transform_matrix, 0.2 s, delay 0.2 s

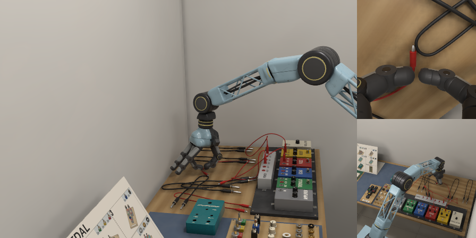R 886 -97 25, 6 6 -100, 67 73 9, 4, tips 0 -15 158, 30 124 157, 0 13 160, -30 120 161. Base. Camera 241 1500 722, 41 -87 -27, -91 -41 -5
matrix: -0.736 0.674 0.064 0.886 0.677 0.734 0.061 -0.097 -0.005 0.088 -0.996 0.025; gripper: 0.004; thumb: 0.000 -0.015 0.158; index: 0.030 0.124 0.157; middle: 0.000 0.013 0.160; ring: -0.030 0.120 0.161
base: 0.000 0.000 0.000

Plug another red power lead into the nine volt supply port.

matrix: -0.736 0.673 0.073 0.884 0.676 0.735 0.053 -0.099 -0.018 0.089 -0.996 0.021; thumb: 0.000 -0.014 0.158; ring: -0.030 0.125 0.156
